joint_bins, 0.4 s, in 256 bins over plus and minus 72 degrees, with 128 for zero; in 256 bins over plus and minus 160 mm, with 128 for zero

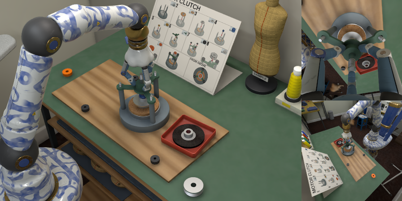R joints 13 19 15 94 -5 68 54, 517 -7 953, 0 1 -100, 63 -77 0, 36, tips 0 -24 146, 22 13 146, -24 14 146. Torso joints 426. Base. Camera -227 -881 1872, 50 56 -66, 71 -70 -5

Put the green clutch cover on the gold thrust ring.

128 128 128 128 128 128 127 78 128 119 130 140 133 132 116 135 132 128 128 128 128
